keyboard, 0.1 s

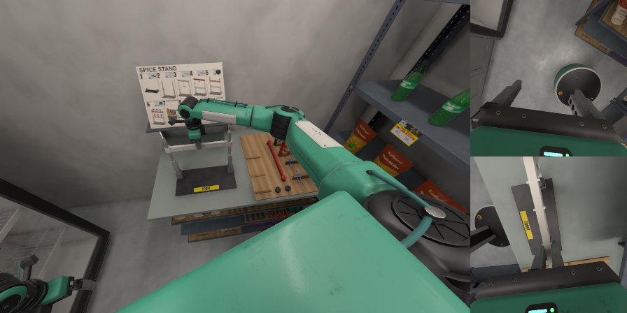R -177 548 548, 0 100 0, -15 0 99, 11. L -518 665 -7, 0 100 0, 90 0 43, 110. Base. Head -26 49. Camera 1652, 0 75 66, 100 0 0

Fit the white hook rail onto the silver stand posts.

R> f14 x11
